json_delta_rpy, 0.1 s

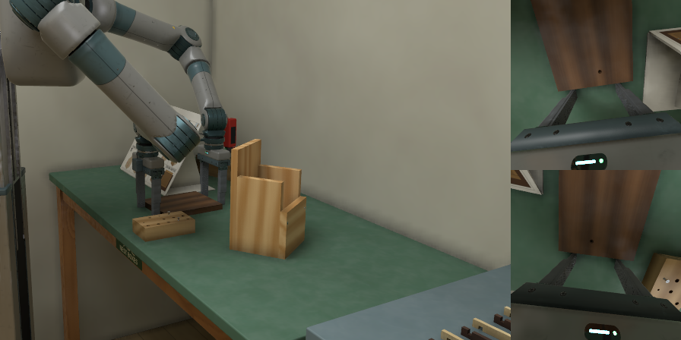R 291 141 17, -1 0 -100, 44 -90 0, 93. L 498 244 17, -1 0 -100, -45 89 1, 95. Base. Camera 325 -1676 599, 16 96 -25, 99 -15 3

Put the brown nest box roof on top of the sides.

{"right": {"position": {"x": 2.6, "y": 1.4, "z": -0.1}}, "left": {"position": {"x": -2.7, "y": -1.3, "z": 0.0}}}
